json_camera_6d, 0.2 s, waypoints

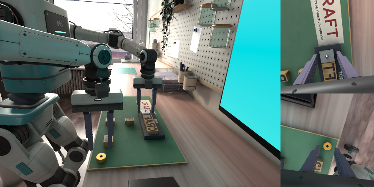R -119 152 463, -4 95 32, -97 4 -22, 44. L 27 81 756, -4 94 33, 99 -1 13, 58. Base. Camera 1104, 4 -95 -32
{"right": {"position": [-0.119, 0.152, 0.463], "rotation": [0.225, 0.319, -0.921, -0.974, 0.038, -0.224], "gripper": 0.044}, "left": {"position": [0.027, 0.081, 0.756], "rotation": [-0.130, -0.327, 0.936, 0.991, -0.009, 0.134], "gripper": 0.058}, "base": [0.000, 0.000, 0.000]}

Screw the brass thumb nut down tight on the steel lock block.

{"right": {"position": [-0.119, 0.152, 0.463], "rotation": [0.225, 0.319, -0.921, -0.974, 0.039, -0.224], "gripper": 0.044}, "left": {"position": [0.016, 0.054, 0.750], "rotation": [-0.131, -0.328, 0.936, 0.991, -0.010, 0.135], "gripper": 0.058}, "base": [0.000, 0.000, 0.000]}
